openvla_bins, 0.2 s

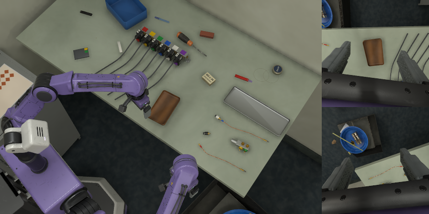R 85 291 1445, 2 42 91, -66 -67 33, 94. L -90 -1 1601, 2 42 91, -66 -67 33, 94. Base. Camera 1714, -2 -43 -90

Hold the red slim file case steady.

128 128 128 128 128 128 255 128 128 128 128 128 128 255 128 128 115
